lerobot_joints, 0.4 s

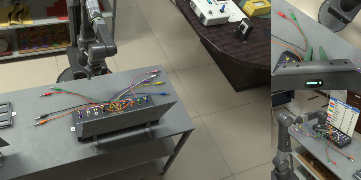R joints -3 19 74 -6 96 -34, 480 -66 142, -16 -11 -98, -60 80 1, 23. Torso joints 227. Base. Camera 1375 -250 1232, -54 29 -79, 33 94 12
{"j1.pos": -3.1, "j2.pos": 19.5, "j3.pos": 74.4, "j4.pos": -6.0, "j5.pos": 95.6, "j6.pos": -33.7, "grip.pos": 21, "t1.pos": 227.0, "forward.pos": 0.0, "left.pos": 0.0, "turn_left.pos": 0.0}

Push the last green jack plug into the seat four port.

{"j1.pos": 1.5, "j2.pos": 22.2, "j3.pos": 77.3, "j4.pos": -19.7, "j5.pos": 98.7, "j6.pos": -46.9, "grip.pos": 21, "t1.pos": 226.9, "forward.pos": -0.1, "left.pos": 0.0, "turn_left.pos": 0.0}
